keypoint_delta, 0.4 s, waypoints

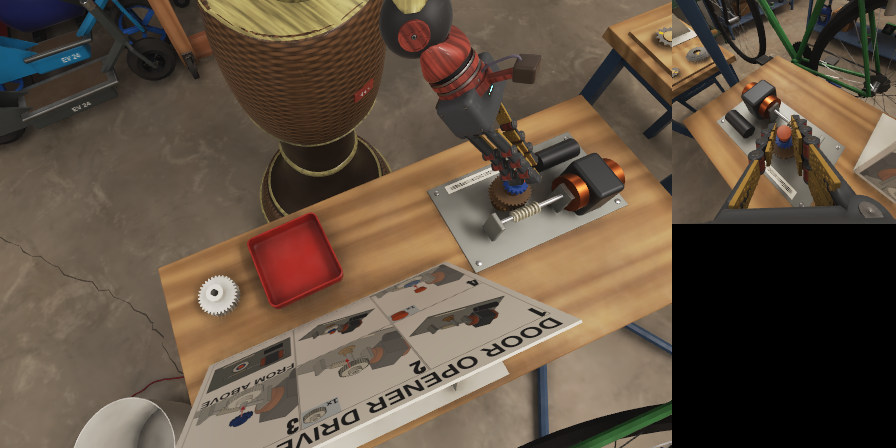R 247 520 308, 64 71 -29, -40 -1 -92, 24. Camera 643, -6 92 39, 100 7 0

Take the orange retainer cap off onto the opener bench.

R470470500491500479509500522
